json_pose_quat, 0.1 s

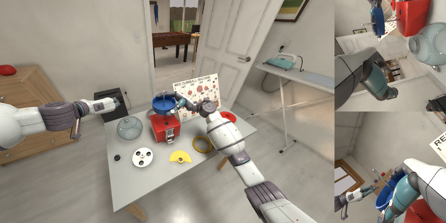R 730 22 995, -37 92 -9, 89 38 24, 119, tips 21 -16 150, 29 118 157, 6 135 154. L 719 326 1004, 84 32 -44, -37 93 -2, 34, tips 21 -21 153, 22 -95 155, 9 -54 93. Base. Head 0 41. Camera 226 0 1379, 75 0 -66, 0 -100 0
{"right": {"position": [0.730, 0.022, 0.995], "rotation": [0.509, -0.338, -0.657, -0.442], "gripper": 0.119, "thumb": [0.021, -0.016, 0.150], "index": [0.029, 0.118, 0.157], "middle": [0.006, 0.135, 0.154]}, "left": {"position": [0.719, 0.326, 1.004], "rotation": [0.522, -0.163, 0.832, 0.091], "gripper": 0.034, "thumb": [0.021, -0.021, 0.153], "index": [0.022, -0.095, 0.155], "middle": [0.009, -0.054, 0.093]}, "base": [0.000, 0.000, 0.000], "head": [0.002, 0.722]}

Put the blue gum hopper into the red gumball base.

{"right": {"position": [0.731, 0.023, 0.950], "rotation": [0.508, -0.339, -0.658, -0.440], "gripper": 0.107, "thumb": [0.020, -0.012, 0.150], "index": [0.030, 0.118, 0.157], "middle": [0.007, 0.122, 0.155]}, "left": {"thumb": [0.022, -0.021, 0.153], "index": [0.021, -0.095, 0.155]}, "head": [0.003, 0.722]}
